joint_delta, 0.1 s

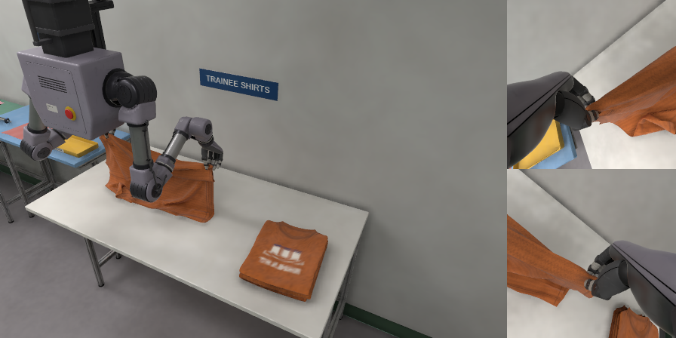R joints -12 2 133 2 -99 1, 333 -278 1058, -26 0 -97, 97 0 -26, 2, tips 16 43 122, 22 60 126, 5 59 125, -11 54 122, -30 54 109. L joints -15 19 133 15 -94 13, 334 320 1059, -26 0 -97, -97 0 26, 1, tips 16 -43 122, 22 -59 125, 5 -58 125, -11 -55 122, -30 -54 109. Torso joints 660. Base. Camera -782 -1059 1900, 76 38 -53, 46 -89 2

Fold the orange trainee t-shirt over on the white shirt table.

R512502482502515501498t503523489i499482493m500491496r500499499l500500500 L517487478492507486499t503476488i499517493m500507497r500502499l499499500 B500500500
